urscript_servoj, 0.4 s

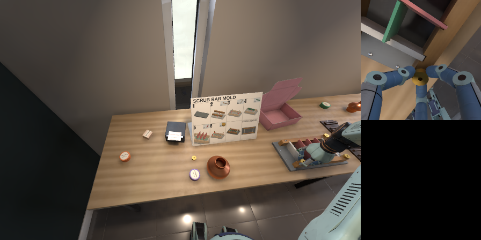R joints 40 46 85 7 44 120, 417 -377 72, 0 0 -100, -97 -26 0, 19, tips 0 -18 146, 16 8 146, -14 9 146. Torso joints 280. Base. Head 8 50. Camera 49 220 746, 64 9 -77, 14 -99 0
servoj([0.7059, 0.7963, 1.4899, 0.1208, 0.7610, 2.0927])
rq_move(220)
set_thumb([0.000, -0.018, 0.146])
set_index([0.016, 0.008, 0.146])
set_middle([-0.014, 0.009, 0.146])
set_torso([0.280])
set_base([0.000, 0.000, 0.0000])
set_head([0.1406, 0.8712])

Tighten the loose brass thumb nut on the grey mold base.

servoj([0.7064, 0.7929, 1.4934, 0.1251, 0.7627, 2.7394])
rq_move(215)
set_thumb([0.000, -0.021, 0.146])
set_index([0.018, 0.010, 0.146])
set_middle([-0.016, 0.011, 0.146])
